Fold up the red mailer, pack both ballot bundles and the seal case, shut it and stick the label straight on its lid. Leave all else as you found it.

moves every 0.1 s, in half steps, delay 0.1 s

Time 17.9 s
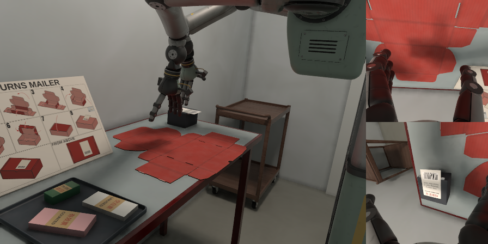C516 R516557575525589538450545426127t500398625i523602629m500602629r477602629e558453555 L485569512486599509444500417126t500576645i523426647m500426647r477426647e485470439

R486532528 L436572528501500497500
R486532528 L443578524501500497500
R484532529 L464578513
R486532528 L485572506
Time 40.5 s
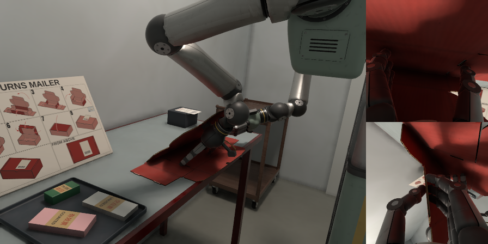C516 R546577521405528490525559423000t500491644i523506647m500506646r477507646e641506574 L518596482454579541442508419126t500576645i523426646m500426647r477426647e488497435

R469470520481500471500
R465470524477498471500
R462472527476496474500
R458476529473496477500 Li500515504
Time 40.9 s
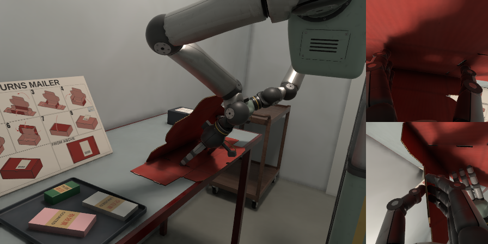C516 R540570525411542484535543417000t500490645i523506646m500506646r477507646e645492579 L518596482453579541442508419126t500576645i523425647m500426647r477426647e488497435

R454478531471496478500
R454484531469496478500
R453490531470498480500
R453494531470498480500
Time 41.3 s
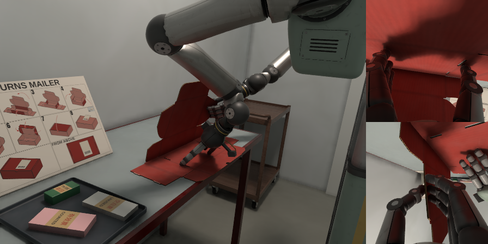C516 R532565531419551471543518411000t500490645i523505645m500506646r477507647e645484581 L518596482453579541442508419126t500576645i523426646m500426647r477426647e488497435

R451496532468500481500i500491496 Lt500498500
R452498529470504480500 Li500515505
R453502527472508480500
R453506522474514481500i500493497r500495498 Lt500498501
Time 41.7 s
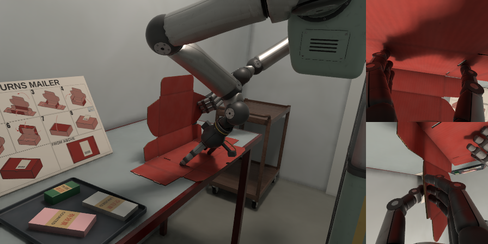C516 R522563537426554460543492410000t500490645i523504645m500506646r477508647e638483583 L518596482453579541442508419126t500576644i523426646m500426647r477426647e488497435

R456508519476518480500
R459510516479522481500
R460510513481524482500
R465508511485520485500
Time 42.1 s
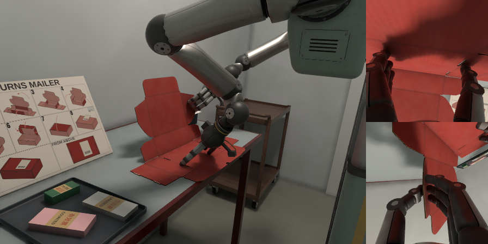C516 R513564543429558459528470409000t500489645i523504644m500505646r477507646e630484583 L518596482454579541442508419126t500576644i523426646m500426647r477426647e488497435

R472506506489514490500
R484504503493508494500t500513494i500494498r500497498 Lt500498501i500515505
R493502499497504499500
R497500497 Lt500497502
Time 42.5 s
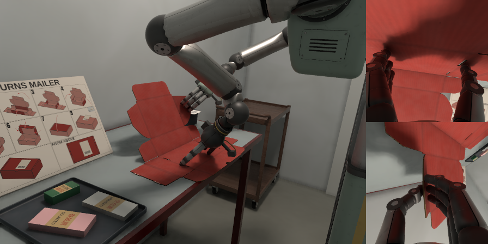C516 R508565545431561462515460410000t500489646i523503644m500505646r477506646e625485584 L517596482453579541443508418126t500576644i523426647m500426647r477426647e488497435

hold
hold
Rt500511495i500495499m500495498r500498499
Rt500505498i500498499m500498499r500499499 Lt500498501
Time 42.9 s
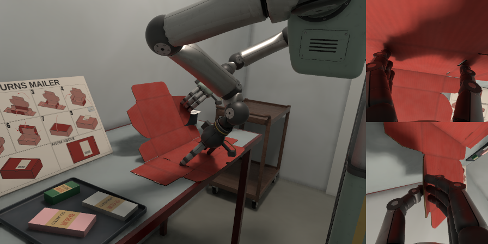C516 R508565545431561462514460410000t500489646i523504644m500505646r477506646e625485584 L517596482453579541443508418126t500576645i523426647m500426647r477426647e488497435

Rt500499500i500500499m500501500r500501500
Ri500500499
Ri500500499m500501500 Lt500498500
Rt500500499i500501500m500501500r500502500
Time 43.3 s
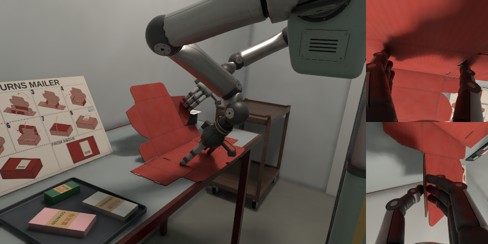C516 R507565545430561462514460410002t500487646i523506644m500506646r477507646e624485584 L517596482453579541443508418126t500575646i523426647m500426647r477426647e488497435

Rt500498499i500502500m500503500r500503500
Rt500495499i500506501m500508500r500507500 Li500515505
Rt500491499i500512501m500511500r500510501
Rt500490500i500514502m500513501r500512501
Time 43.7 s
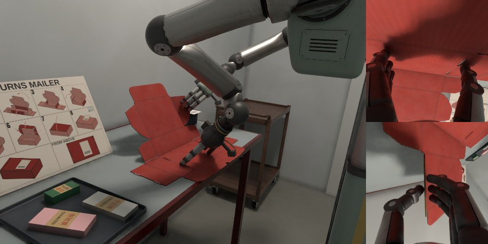C516 R507565545430561462514460409010t500484645i523510645m500511646r477512646e625485584 L517596482453579541443508418126t500576645i523426647m500426647r477426647e488497435

Rt500490500i500514502m500513501r500513501
Rt500489500i500513501m500512500r500512500
Rt500489500i500512500m500512500r500512500
Rt500488500i500512500m500512500r500512500
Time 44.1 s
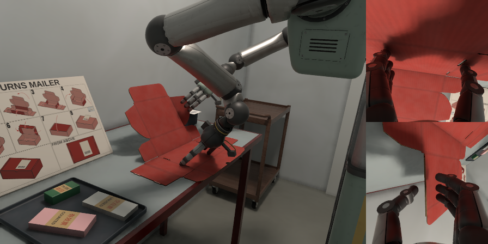C516 R507565545430561462514460409037t500472645i523526647m500526647r477526647e625485584 L517596482453579541443508418126t500576645i523426647m500426647r477426647e488497435

Rt500488500i500512500m500512500r500512500
Rt500488500i500512500m500512500r500512500
Rt500488500i500512500m500512500r500512500 Li500515504
Rt500487500i500512500m500512500r500512500
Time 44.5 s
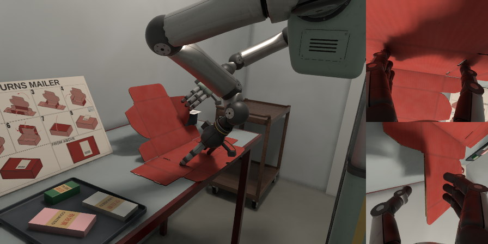C516 R507565545430561462514460409064t500459645i523541647m500540647r477541647e625485584 L517596482453579541443508418126t500576645i523426647m500426647r477426647e488497435

Rt500487500i500511500m500511500r500512500
Rt500487500i500511500m500511500r500511500
Rt500488500i500511500m500511500r500511500 Lt500498502
Rt500487500i500512500m500512500r500511500
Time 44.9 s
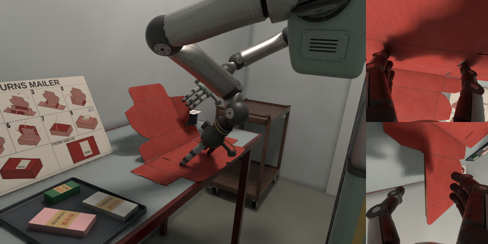C516 R507565545430561462514460409093t500444646i523555647m500554647r477555647e625485584 L517596482453579541443508418126t500576645i523426646m500426647r477426647e488497435

Rt500488499i500512499m500511499r500511499 Li500515505
Rt500487499i500511499m500510499r500511499
Rt500488499i500510499m500507500r500507500 Lt500498500
Ri500506500m500506500r500506500
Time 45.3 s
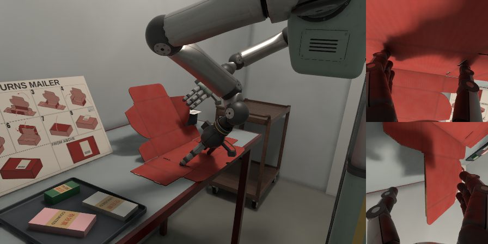C516 R507565545430561462514460409121t500430645i523569646m500568647r477569646e625485584 L517596482453579541443508418126t500575646i523426647m500426647r477426647e488497435

Rt500497500i500503500m500505500r500504500
Rt500499500
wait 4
R502500499
R516488506
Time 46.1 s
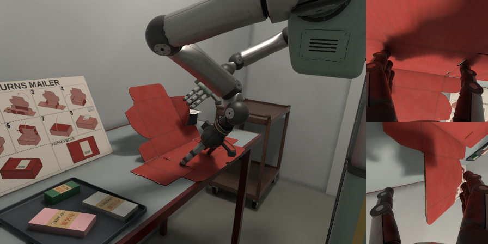C516 R507565545430561462514460409127t500424645i523574646m500574646r477574646e625485584 L517596482453579541443508418126t500576645i523426646m500426647r477426647e488497435

R536474517
R561472520498506496500
R584480518498514490500 L497514497
R595502509497520484500 L495496498493500503500t500498500
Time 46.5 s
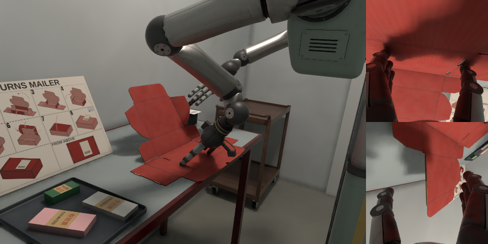C516 R515561548430561463512460409127t500424645i523574646m500574646r477574646e633482583 L517596482453579541443508418126t500576645i523426646m500426647r477426647e488497435

R593524499496526480500 L490474498490500502500
R589538490497528477500 L479470502486500493500t500501500
R588542488496528476500 L474482511481500482500i500492498
R588542488496530476500 L469492518478500475500t500502500i500487496e470438476
